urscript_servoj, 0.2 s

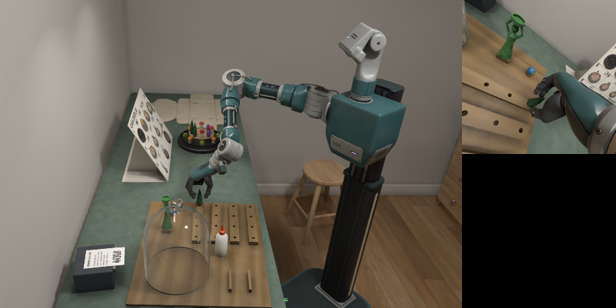R joints 97 64 -123 116 42 -73 110, 498 -307 76, -1 0 -100, 74 -68 -1, 30, tips 15 24 124, 24 69 126, 6 69 125, -10 40 66, -21 39 59. Torso joints 705. Base. Camera 1236 729 965, -57 -67 -49, -78 62 6
servoj([1.6889, 1.1206, -2.1490, 2.0299, 0.7281, -1.2812, 1.9263])
rq_move(177)
set_thumb([0.015, 0.024, 0.124])
set_index([0.024, 0.069, 0.126])
set_middle([0.006, 0.069, 0.125])
set_ring([-0.010, 0.040, 0.066])
set_little([-0.021, 0.039, 0.059])
set_torso([0.705])
set_base([0.000, 0.000, 0.0000])

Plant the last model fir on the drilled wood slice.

servoj([1.6227, 1.1158, -2.1220, 2.0083, 0.6887, -1.2670, 1.9421])
rq_move(192)
set_thumb([0.016, 0.030, 0.123])
set_index([0.023, 0.066, 0.125])
set_middle([0.006, 0.066, 0.124])
set_ring([-0.010, 0.040, 0.065])
set_little([-0.021, 0.039, 0.058])
set_torso([0.706])
set_base([0.000, 0.000, -0.0001])
